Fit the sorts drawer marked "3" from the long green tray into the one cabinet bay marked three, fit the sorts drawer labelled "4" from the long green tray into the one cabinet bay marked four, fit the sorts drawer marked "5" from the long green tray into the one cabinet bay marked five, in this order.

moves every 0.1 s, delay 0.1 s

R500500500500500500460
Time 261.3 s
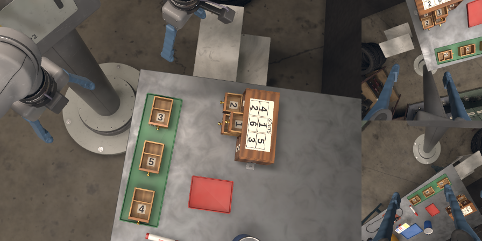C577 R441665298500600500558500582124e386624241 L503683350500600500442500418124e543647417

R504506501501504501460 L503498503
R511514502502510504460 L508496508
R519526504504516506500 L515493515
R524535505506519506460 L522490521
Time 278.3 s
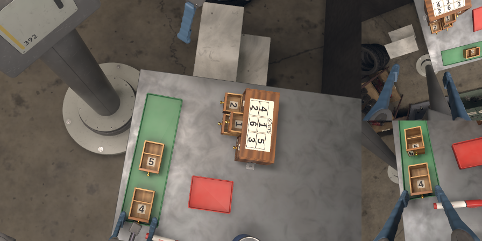C577 R471742236508588547598500482075e390669237 L513678360500600500442500418124e540644432

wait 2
R500500500500500500460
R500500500500500500460
R500500500500500500460
hold
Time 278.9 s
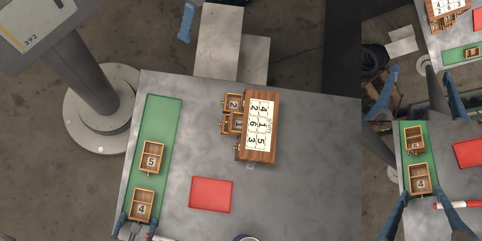C577 R471742236509588547598500482064e389669237 L513678360500600500442500418124e540644432

R500500500500500500460
R500500500500500500490
R501495501500501500490
R502485504500501500490
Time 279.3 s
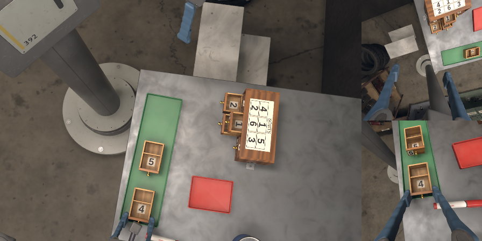C577 R471742236509588547598500481059e389669237 L513678360500600500442500418124e540644432

R504476510500503500500
R507473517499506500500
R507478518500506500500
R505487513500504500500
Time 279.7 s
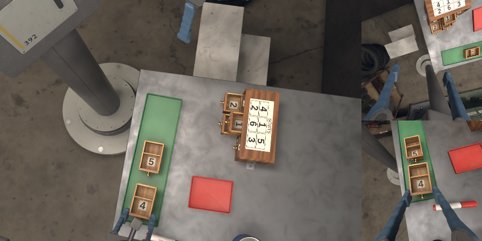C577 R473734240511588546597500477059e387666236 L513678360500600500442500418124e540644432

R502495505
hold
hold
hold
R505495511500508500500
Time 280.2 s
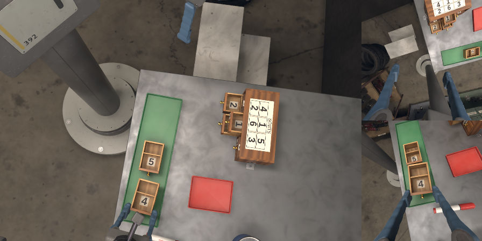C577 R474732242512588546597500475059e386665235 L513678360500600500442500418124e540644432

R510489523499516500500e486506498
R516487538498521500500
R521488547498522500500
R524490554499521500500
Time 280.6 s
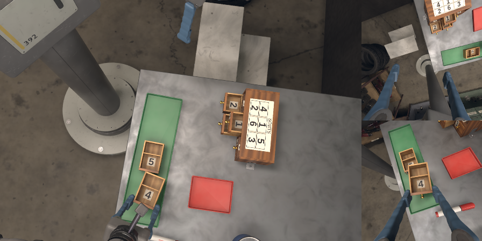C577 R476730249518589542592500461059e383667235 L513678360500600500442500418124e540644432

R526492558500521501500
R526495560500520501500
R527496560500519501500
R527498559499519500500
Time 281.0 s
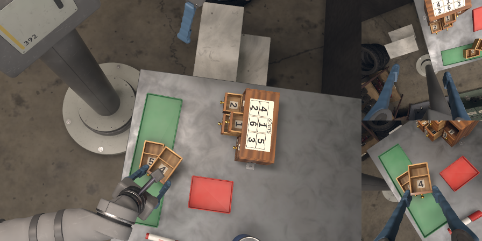C577 R485727268527590535579500439059e385669235 L513678360500600500442500418124e540644432

R527499559499519500500
R528500559500519501500
R529500558500519501500
R530501557500520501500
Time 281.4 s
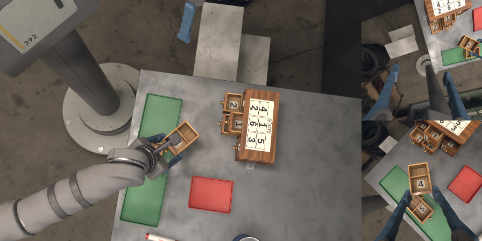C577 R495727289533591527564500423059e396671239 L513678360500600500442500418124e540644432

R531501555499522501500
R530502552499522501500e551505531
R530502547499523501500
R528503541499523501500
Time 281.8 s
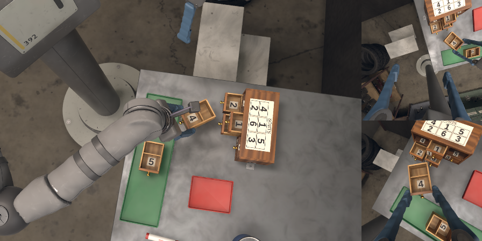C577 R506727308536592517542500409059e414672248 L513678360500600500442500418124e540644432

R527503535499523501500
R525503527500523501500
R523503521500522501500
R521502514500522501500
